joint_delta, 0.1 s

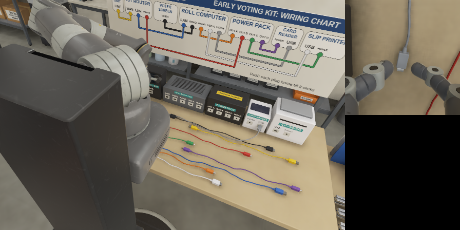R joints -67 86 -60 96 -70 -70 -16, 566 223 50, 1 2 -100, -99 -12 -2, 25, tips 0 -25 176, 30 119 162, 0 23 178, -30 124 157. Torso joints 934. Base. Camera -259 -245 775, 71 25 -66, 38 -92 6

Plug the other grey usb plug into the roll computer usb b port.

R503508502506518501463499t500500500i500505494m500500500r500500500 T493 B500500500
